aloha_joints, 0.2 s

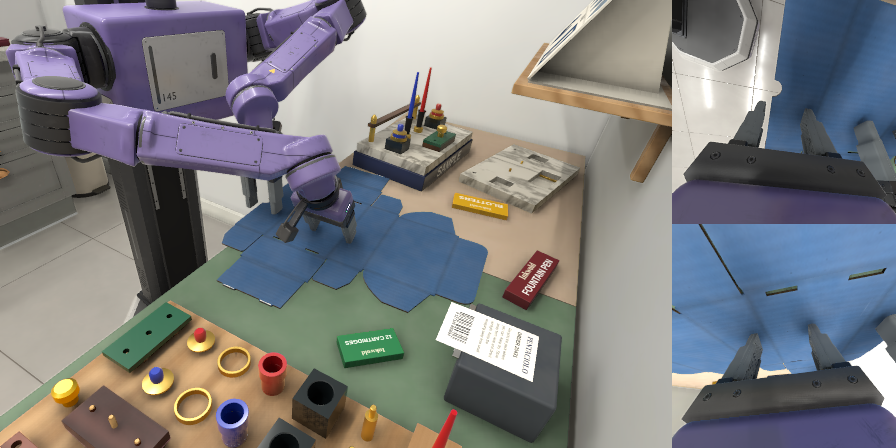R joints 91 25 80 71 -36 -78 -43, 572 -20 20, -11 49 -86, -97 -23 0, 66. L joints 113 6 66 101 -52 -79 32, 413 -50 18, 9 3 -100, 97 22 9, 50. Torso joints 682. Base. Camera 951 -529 466, -49 67 -57, 77 63 8
[1.979, 0.106, 1.144, 1.755, -0.906, -1.385, 0.567, 0.54, 1.588, 0.429, 1.398, 1.239, -0.632, -1.365, -0.753, 0.70, 0.682, 0.000, 0.000, 0.000]

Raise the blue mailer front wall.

[1.962, 0.115, 1.134, 1.726, -0.918, -1.377, 0.532, 0.54, 1.574, 0.423, 1.390, 1.232, -0.643, -1.353, -0.762, 0.70, 0.681, 0.000, 0.000, 0.000]
